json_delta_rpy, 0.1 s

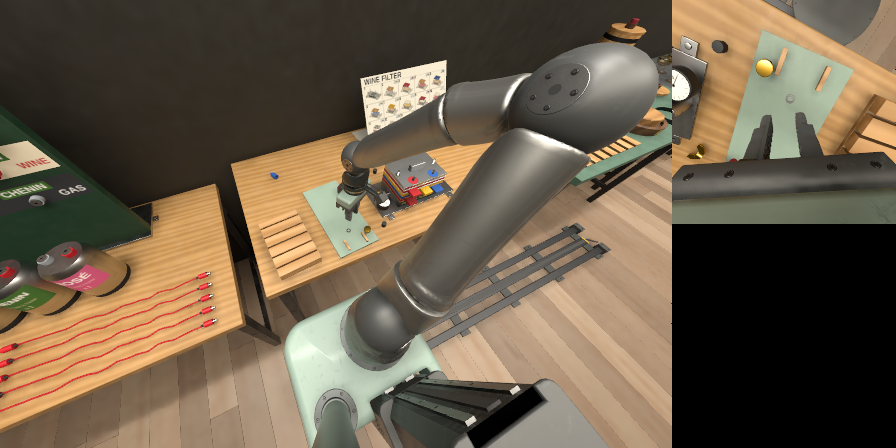R 367 -101 99, 0 0 -100, -50 87 0, 26. Base. Camera -3 121 677, 51 -23 -83, -41 -91 0

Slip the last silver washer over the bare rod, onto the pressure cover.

{"arm": {"position": {"x": -1.0, "y": 2.0, "z": -11.0}}}
